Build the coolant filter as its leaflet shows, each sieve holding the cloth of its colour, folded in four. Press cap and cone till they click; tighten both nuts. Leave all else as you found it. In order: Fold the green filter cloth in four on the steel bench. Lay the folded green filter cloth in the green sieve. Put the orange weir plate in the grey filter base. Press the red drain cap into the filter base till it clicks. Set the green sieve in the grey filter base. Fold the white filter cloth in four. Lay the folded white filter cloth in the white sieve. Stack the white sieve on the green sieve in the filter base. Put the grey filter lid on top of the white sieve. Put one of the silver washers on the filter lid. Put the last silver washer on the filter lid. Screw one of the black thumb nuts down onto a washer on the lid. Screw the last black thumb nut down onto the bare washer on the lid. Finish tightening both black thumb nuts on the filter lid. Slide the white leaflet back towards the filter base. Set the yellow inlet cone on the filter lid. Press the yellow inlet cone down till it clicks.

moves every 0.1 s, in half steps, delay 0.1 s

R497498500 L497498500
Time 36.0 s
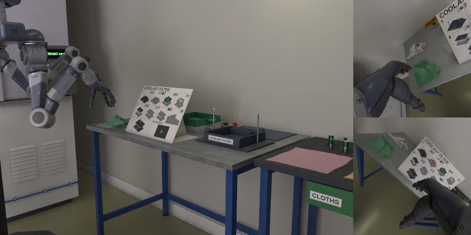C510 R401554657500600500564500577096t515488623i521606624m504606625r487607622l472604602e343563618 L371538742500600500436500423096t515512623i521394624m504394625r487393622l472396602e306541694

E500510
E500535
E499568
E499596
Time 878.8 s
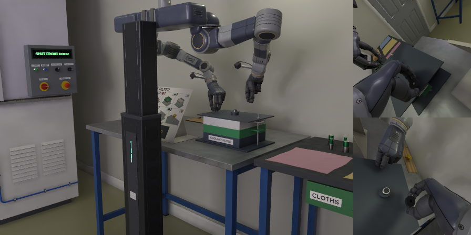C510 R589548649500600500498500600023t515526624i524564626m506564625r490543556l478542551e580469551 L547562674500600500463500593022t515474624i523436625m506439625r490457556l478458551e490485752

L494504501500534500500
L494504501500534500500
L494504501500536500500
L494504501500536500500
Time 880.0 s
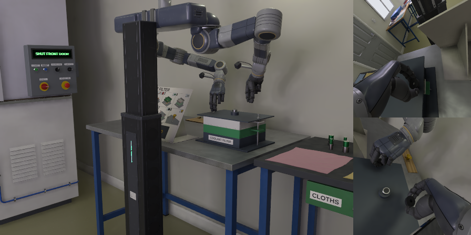C510 R589548648500600500498500600023t515526624i524564626m506564625r490543556l478542551e580469551 L547562674500600499529501596022t515474624i523436625m506439625r490457556l478458551e501493745

L493504502500530500500
L496504502502534501500
L496504502502534501500
L493504502500534500500
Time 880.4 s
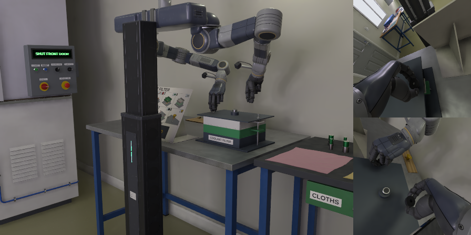C510 R589548648500600500498500600023t515526624i524564626m506564625r490543556l478542551e580469551 L547562674500600500545500589022t515474624i523436625m506439625r490457556l478458551e505492742

L493504502500534500500e524498478
L495504503500536500500
L495504503500536500500
L495504503500534500500
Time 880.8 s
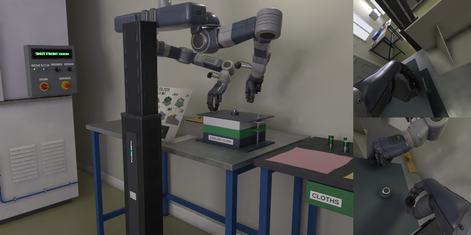C510 R589548649500600500498500600023t515526624i524564626m506564625r490543556l478542551e580469552 L547562674500600499566501575022t515474624i523436625m506439625r490457556l478458551e510492737

L495504503500534500500e524496476
L495504503500536500500
L495504503502536501500
L495504503503534500500
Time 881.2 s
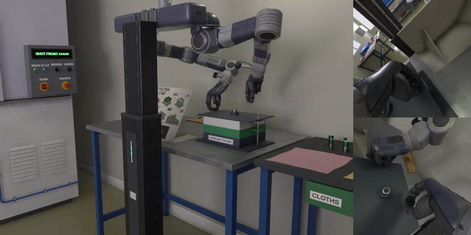C510 R589548649500600500498500600023t515526624i524564626m506564625r490543556l478542551e580469552 L547562674500600499585501552022t515474624i523436625m506439625r490457556l478458551e516491731

L495504503500532500500e517496478
L495504503500520500500
hold
hold
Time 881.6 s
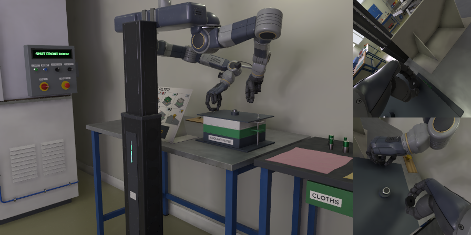C510 R589548648500600500498500600023t515526624i524564626m506564625r490543556l478542551e580468552 L547562674500600499593500536022t515475624i523436625m506439625r490457556l478458551e519490728

L495504503500514500500
L495504503500528500500
L495504503502532501500
L495504503502532501500e516492477
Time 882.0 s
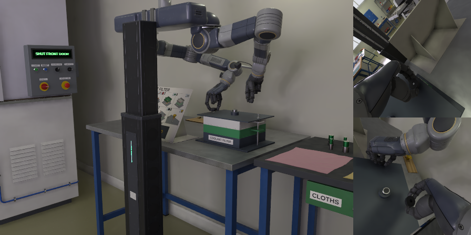C510 R589548649500600500498500600023t515526624i524564626m506564625r490543556l478542551e580468552 L546562674500600499597500523022t515475624i523436625m506439625r490457556l478458551e521490725

L495504503500534500500
L496504505500534500500
L495504503500532500500
L495504503501530498500
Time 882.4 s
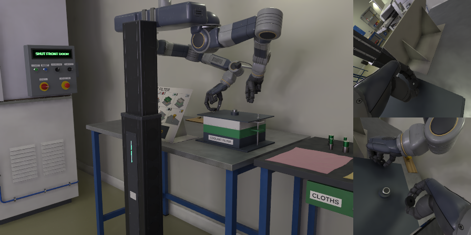C510 R589548648500600500498500600023t515526624i524564626m506564625r490543556l478542551e580468552 L546562674500600499600500499022t515475624i523436625m506439625r490457556l478458551e523489721

L498504503502520501500
Le506494492
hold
hold
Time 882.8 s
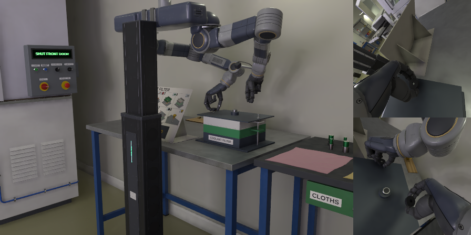C510 R589548648500600500498500600023t515526624i524564626m506564625r490543556l478542551e580468552 L546562674499600500599501488022t515475624i523437625m506439625r490457556l478458551e524488719

L496500502t501484496i500508498m500507497
Lt500494499i500503499m500503499
L498500503t500501500i500499500m500499500
Lt500502500i499498500m500498500
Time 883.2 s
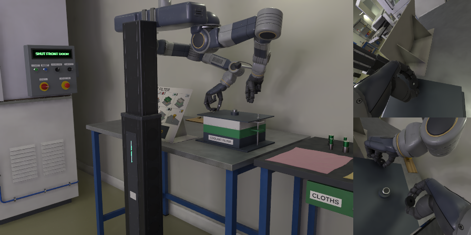C510 R589548649500600500498500600023t515526624i524564626m506564625r490543556l478542551e580468552 L546562674499600500599501488024t515476625i523436625m506438625r490457556l478458551e524488719

Lt500503500i499497500m500497500
L496500502t500504500i500496500m500496500
Lt501507500i500492500m500487500r500502504l500502504
Lt501504500i501492500m500489500r500501503l500501503
Lt500501500r500502507l501502506
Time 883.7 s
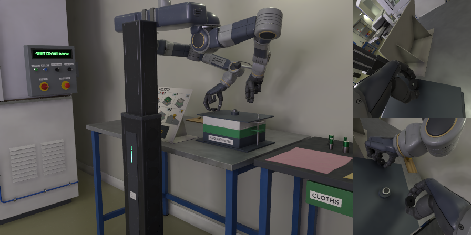C510 R589548649500600500498500600023t515526624i524564626m506564625r490543556l478542551e580468552 L546562674499600500599501488034t515481625i523431625m506432625r490458556l478459551e524488719

Lt500499500m500498500r500501504
Ll500500503
L497498500r500500502l500500502
Lr500500502
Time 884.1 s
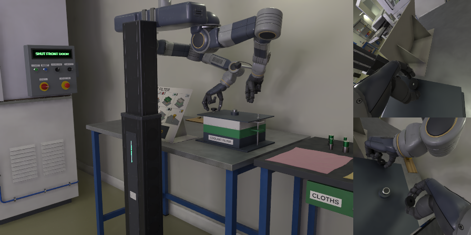C510 R589548649500600500498500600023t515526624i524564626m506564625r490543556l478542551e580468552 L546562674499600500599501488042t515482624i524425625m506424625r490460563l478460558e524488719

Lr500500502
Lr500500502l501500501
Lr500500502
L497500500500498497500t500501500i500498500m500499500
L499500502500488497500l500500501
L500498503500474500500e493502512
L499498502500478500500t500501500
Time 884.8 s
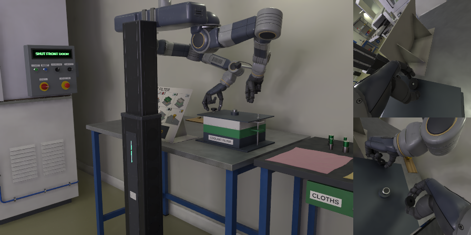C510 R589548649500600500498500600023t515526624i524564626m506564625r490543556l478542551e580468552 L546562674500600500600500491043t515482625i524424625m506424625r490460566l479461559e524488720

L497498500500490500500
L498500499
hold
L497500500500500500500
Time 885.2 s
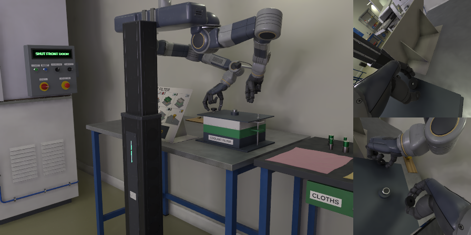C510 R589548649500600500498500600023t515526624i524564626m506564625r490543556l478542551e580468552 L547562674500600500600500502045t515483624i524423625m506423625r490460566l479461560e523488721

L496498502500480500500
L496498502500452500500e483506528
L496500499500438500500
L497500500500436500500
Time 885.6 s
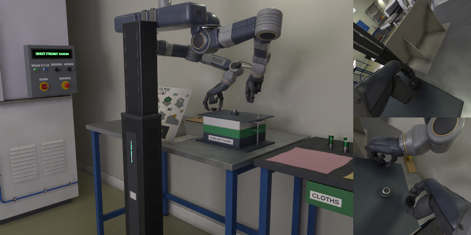C510 R589548648500600500498500600023t515526624i524564626m506564625r490543556l478542551e580469552 L547562674499600500598501519045t515483624i524423625m506423625r490460566l479461560e521489725

L497498500500436500500e464508543
L496498499500436500500
L496500499498438499500
L497500500498438499500e454508543
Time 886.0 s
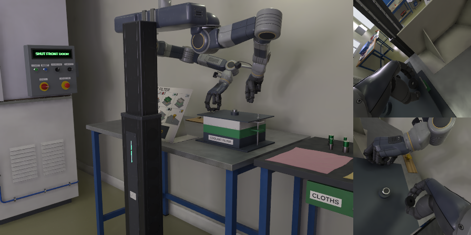C510 R589548649500600500498500600023t515526624i524564626m506564625r490543556l478542551e580469551 L547562674499600500577501563045t515483624i524423625m506423625r490460566l479461560e513491734

L497498500500436500500
L496498502500436500500e451496540
L497500500500436500500
L497500500500436500500
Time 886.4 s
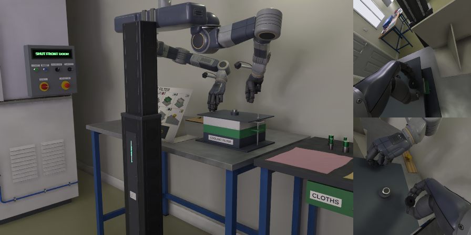C510 R589548649500600500498500600023t515526624i524564626m506564625r490543556l478542551e580469551 L547562674499600500539500592045t515483624i524423625m506423625r490460566l479461560e503492743

L496498499500438500500e454490530
L496498499500438500500
L497498500501436498500e466472521
L497500500501436498500
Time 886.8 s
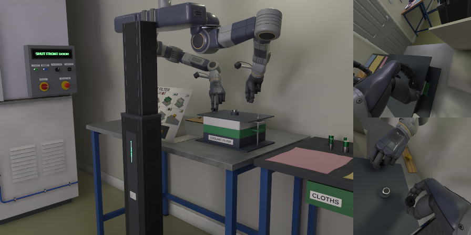C510 R589548649500600500498500600023t515526624i524564626m506564625r490543556l478542551e580469551 L547562674499600500491500600045t515483624i524423625m506423625r490460566l479461560e493490750

L497500500500440500500e491446508
L497500500498446499500
L497498500500450500500
L496498499500454500500e505470497
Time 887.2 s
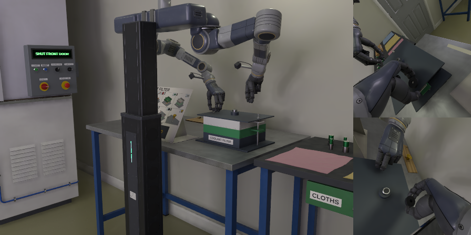C510 R589548649500600500498500600023t515526624i524564626m506564625r490543556l478542551e580469551 L547562675500600500448500586045t515483624i524423625m506423625r490460566l479461560e490478752

Re503500502 L495500496500456500500e481538511
L497500498498454499500e465584516
L499498502500446500500
L499498502500438500500
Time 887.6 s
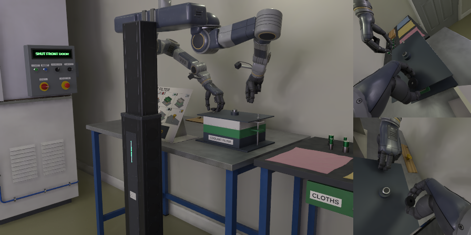C510 R589548648500600500498500600023t515526624i524564626m506564625r490543556l478542551e580469551 L546562674499600500423500563045t515483625i524423625m506423625r490460566l479461560e488483753

L500498500501434498500
L500498500501434498500
L498500499503436500500e522572466
L497500500503446500500
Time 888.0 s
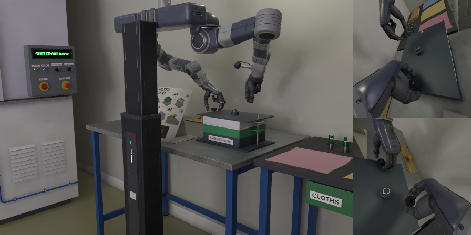C510 R589548649500600500498500600023t515526624i524564626m506564625r490543556l478542551e580469551 L547562674500600499402500520045t515483625i524423625m506423625r490460566l479461560e484503750

L497500500502470501500
L497500500502492501500
hold
hold
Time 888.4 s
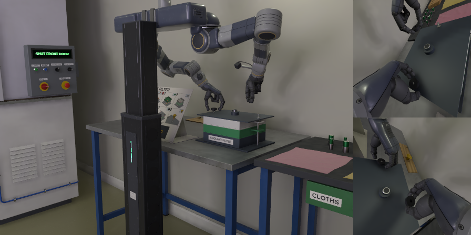C510 R589548649500600500498500600023t515526624i524564626m506564625r490543556l478542551e580469551 L547562674500600499400500495045t515483625i524423625m506423625r490460566l479461560e488511746

hold
L497500500500472500500e519520479
L497500500500442500500
L497500498500432500500e544552440
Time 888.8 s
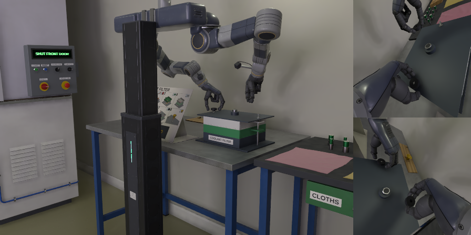C510 R589548649500600500498500600023t515526624i524564626m506564625r490543556l478542551e580469551 L547562675500600500401500486045t515483624i524423625m506423625r490460566l479461560e489512744

L497500498502436501500
L496500499503460500500
L496500499501486498500
hold
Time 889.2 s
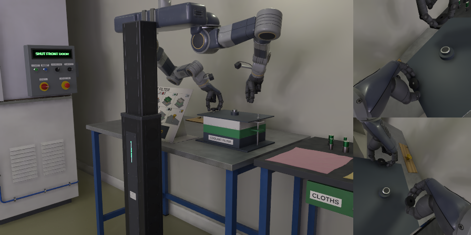C510 R589548648500600500498500600023t515526624i524564626m506564625r490543556l478542551e580469551 L547562674500600500415500447045t515483624i524423625m506423625r490460566l479461560e497522733

L496500502500500500500
hold
hold
L498498499500474500500e517510475
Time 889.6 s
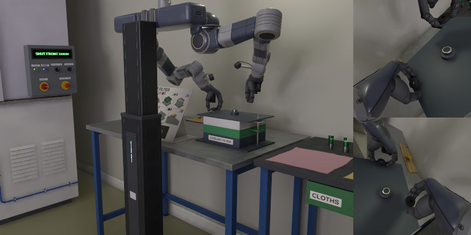C510 R589548649500600500498500600023t515526624i524564626m506564625r490543556l478542551e580469552 L546562675500600500416500446045t515483624i524423625m506423625r490460566l479461560e497522733

L498498499500448500500
L497500498500440500500e552492459
L498502499500440500500e588420482
L499498502502440501500e594388484
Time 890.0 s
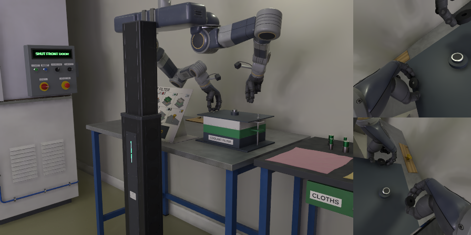C510 R589548649500600500498500600023t515526624i524564626m506564625r490543556l478542551e580469551 L546562674500600499437499423045t515483625i524423625m506423625r490460566l479461560e503523726

L498496503502442501500e571406477
L496496502500464500500e536450483
hold
hold
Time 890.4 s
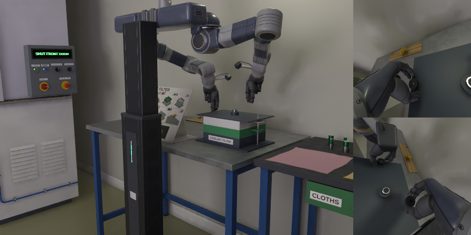C510 R589548649500600500498500600023t515526624i524564626m506564625r490543556l478542551e580469552 L547562674500600500471500404045t515483625i524423625m506423625r490460566l479461560e519505722

L497500500500500500500
hold
Lt500495500i500503500m500504500
Li500504500m500505500
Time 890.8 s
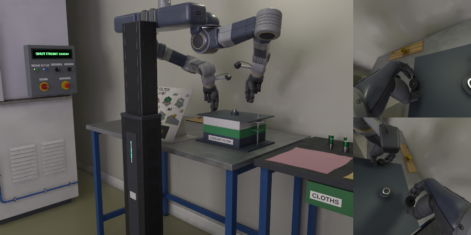C510 R589548649500600500498500600023t515526624i524564626m506564625r490543556l478542551e580469552 L547562675500600500471500404045t515483625i524423625m506423625r490460566l479461560e519505722

Lt500495500i500504500m500505500
Lt500495500i500504500m500505500
Lt500496500i500504500m500505500
Lt500496500i500504500m500505500
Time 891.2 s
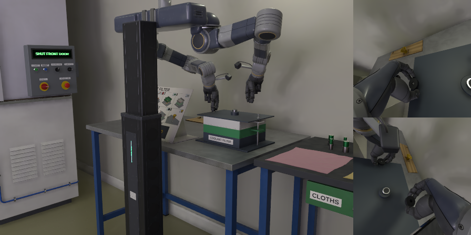C510 R589548649500600500498500600023t515526624i524564626m506564625r490543556l478542551e580469551 L547562674500600500471500404034t515478625i523428625m506429625r490460566l479461560e519505722

Lt500495500i500504500m500505500
Lt500500499i500504501m500505500
Lm500501500
Lt500501500i500505500
